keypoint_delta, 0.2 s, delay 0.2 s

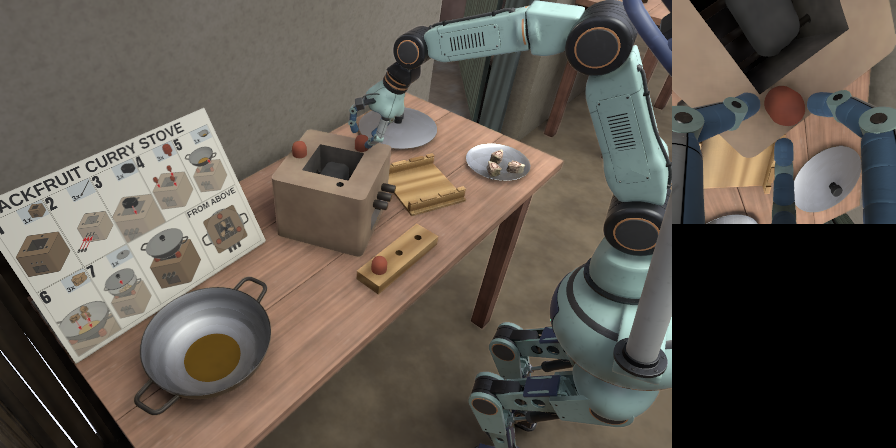R 76 674 1056, -36 92 13, -12 -19 97, 45, tips 0 -31 146, 26 15 147, -26 15 147. Base. Camera 899, 0 68 74, 100 0 0

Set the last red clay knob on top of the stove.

R527504438502499487487497493t500499500i501500500m499500500 B500500500
